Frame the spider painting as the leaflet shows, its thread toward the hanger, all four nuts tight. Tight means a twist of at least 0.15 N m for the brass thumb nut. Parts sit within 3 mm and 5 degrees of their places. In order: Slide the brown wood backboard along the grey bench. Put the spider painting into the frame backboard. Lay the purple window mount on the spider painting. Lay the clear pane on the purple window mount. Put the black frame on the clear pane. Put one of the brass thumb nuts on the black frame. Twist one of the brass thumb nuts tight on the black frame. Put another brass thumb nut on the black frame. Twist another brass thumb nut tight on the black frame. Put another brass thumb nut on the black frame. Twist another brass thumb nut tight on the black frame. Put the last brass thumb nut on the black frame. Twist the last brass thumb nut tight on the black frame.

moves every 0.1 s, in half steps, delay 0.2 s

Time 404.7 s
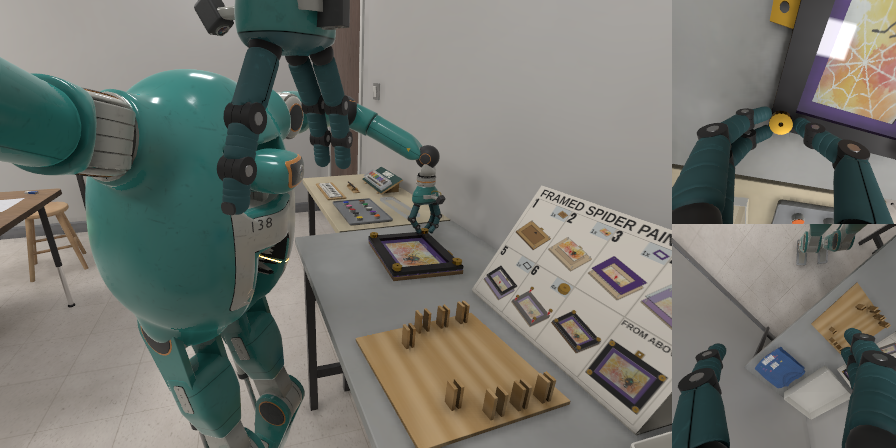C522 R491519326500600500542499591126t500425646i512574647m488574647e431495298 L571617533502600499408502460027t500521645i512477647m488478646e505527555

Lt500504501
Lt500502501
Lt500501501
L500500500
L500498500t500500501
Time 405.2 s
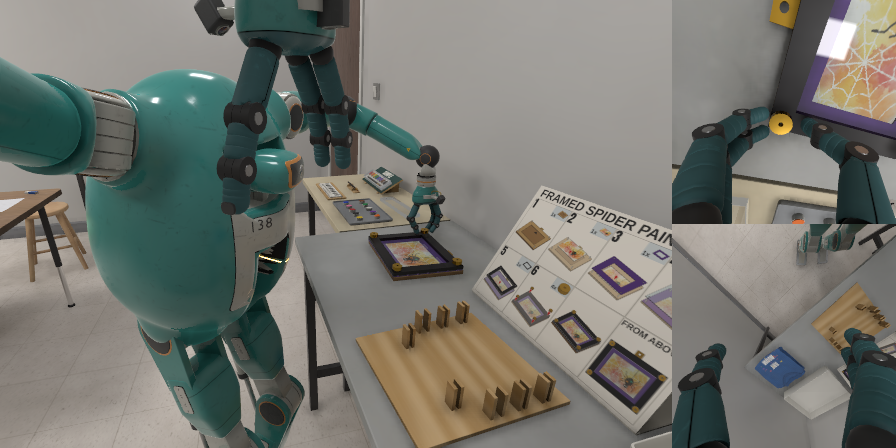C522 R491519326500600500542499591126t500425646i512574647m488574647e431495298 L571617533502600499408502460034t500527646i512476646m488476646e505527555

L500490500
L500478500t500498500
L499462503
L499444510
L497430518t500508499i500491500m500491500
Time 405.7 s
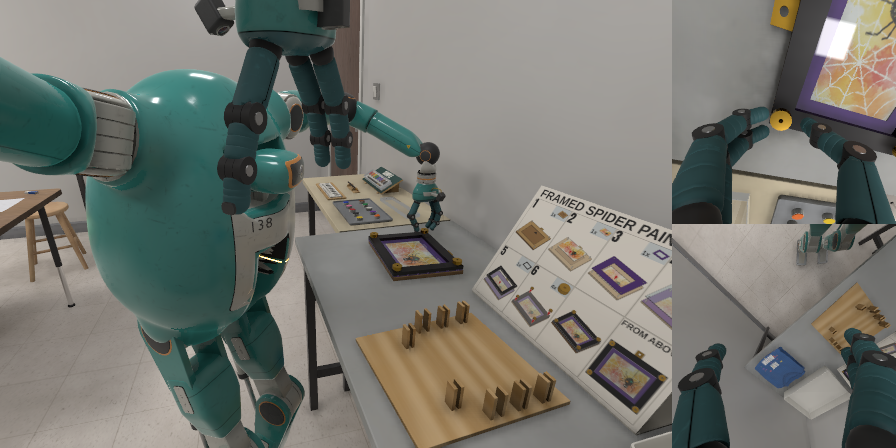C522 R491519326500600500542500591126t500425646i512574647m488574647e431495298 L571612533503600499408502460033t500526646i512476646m488476646e505522555

L493418527t500513499i500486500m500486500
L489416532
L492418533t500507500i500493500e514358435
L493418535e502396445
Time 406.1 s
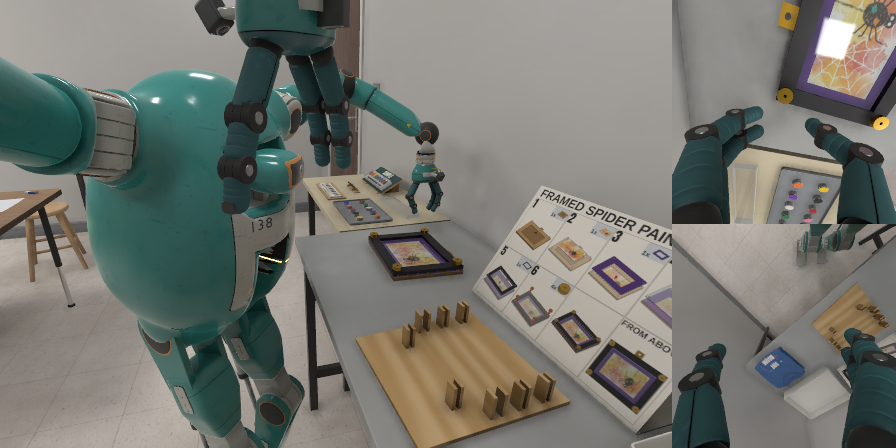C522 R491519327500600500542500591126t500425646i512574647m488574647e431495298 L569596539502600499408502460055t500537645i512465646m488465646e505499550

L492418537500500500500
L490430534
L495446526
L495468515
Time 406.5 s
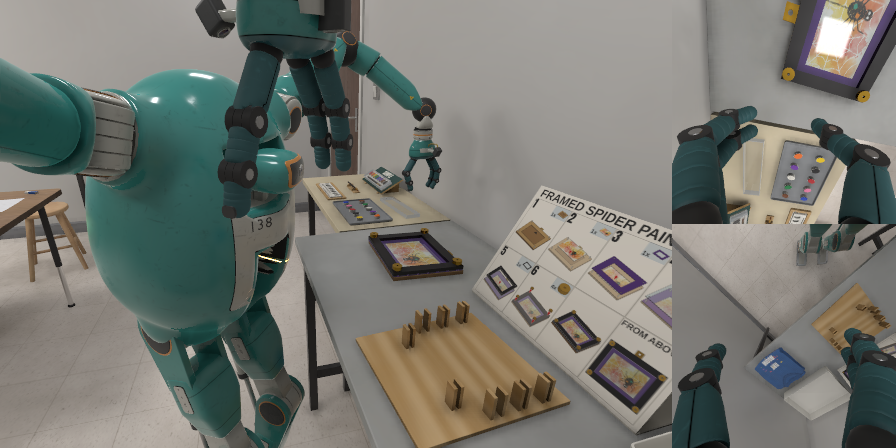C522 R491519326500600500542499591126t500425646i512574647m488574647e431495298 L568579546503600499408502460060t500539645i512463646m488462646e503480541

L497488507
hold
hold
L500500500
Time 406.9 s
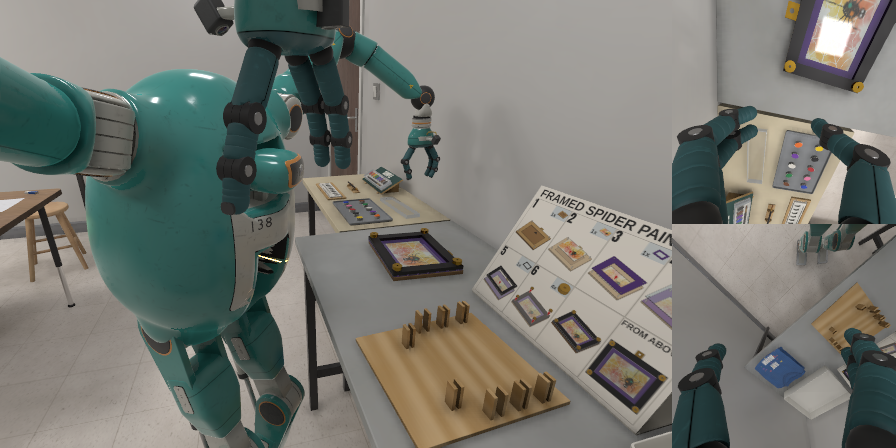C522 R491519326500600500542499591126t500425646i512574647m488574647e431495298 L567574548503600499408502460060t500539645i512463646m488462646e502478540

hold
hold
hold
hold
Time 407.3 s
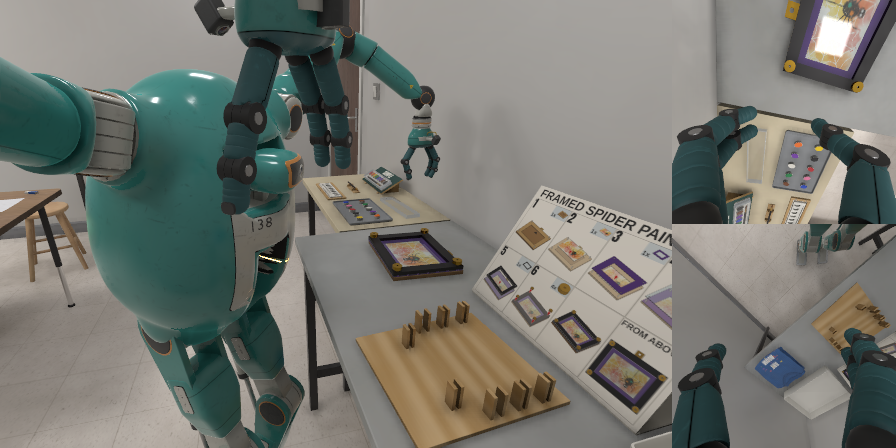C522 R491519326500600500542499591126t500425646i512574647m488574647e431495298 L567574548503600499408502460060t500539645i512463646m488462646e502478540

hold
hold
hold
hold
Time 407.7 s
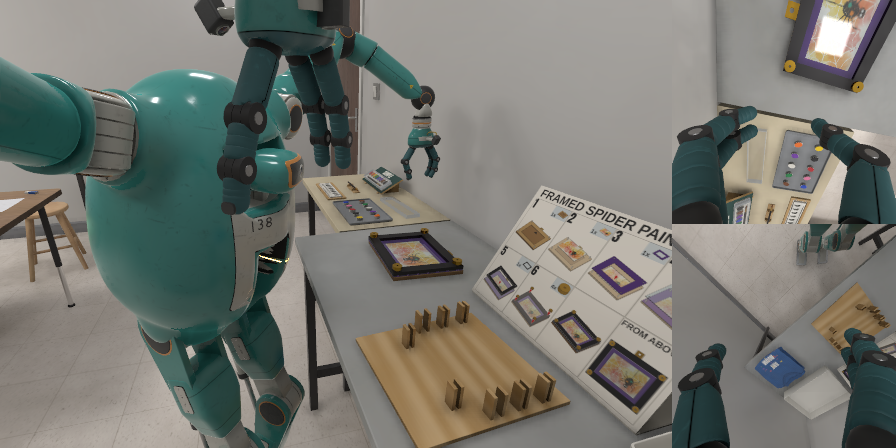C522 R491519326500600500542499591126t500425646i512574647m488574647e431495298 L567574548503600499408502460060t500539645i512463646m488462646e502478540

done
